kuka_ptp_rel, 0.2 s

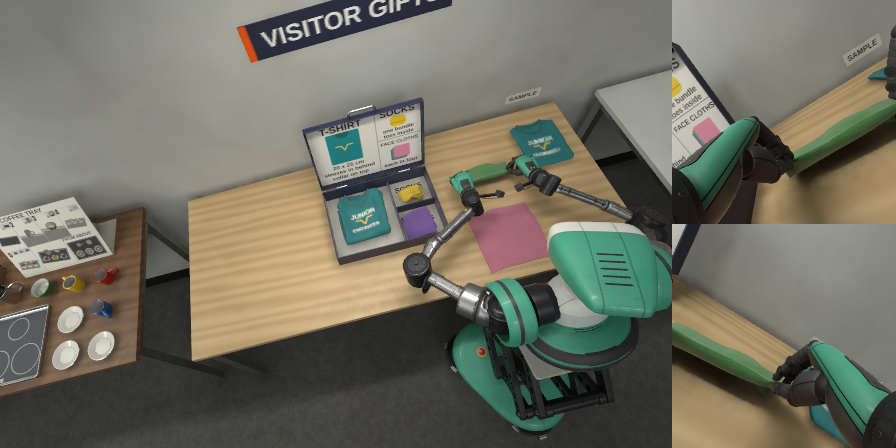R joints 65 41 -57 106 14 -61 64, 661 -114 870, 44 11 -89, 90 -2 44, 0, tips 16 40 125, 25 54 126, 5 55 126, -13 47 122, -27 49 109. L joints 85 44 -81 106 18 -58 80, 659 90 874, 44 -13 -89, -90 1 -45, 0, tips 15 -41 124, 21 -52 126, 4 -52 126, -13 -47 122, -27 -49 110. Torso joints 166. Base. Camera -147 583 2270, 48 4 -87, -21 -96 -16

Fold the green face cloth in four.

R: PTP_REL {A1 -2.45, A2 1.61, A3 -1.34, A4 2.79, A5 -6.31, A6 1.24, A7 4.07}
L: PTP_REL {A1 -2.98, A2 1.47, A3 -0.33, A4 3.04, A5 -7.36, A6 -0.04, A7 4.32}
